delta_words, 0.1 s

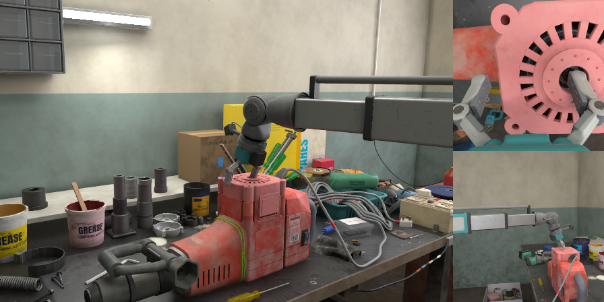R 36 243 988, -23 93 28, 78 1 62, 70. Camera 482, 0 17 99, 100 -1 0

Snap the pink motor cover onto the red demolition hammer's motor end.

R up 8
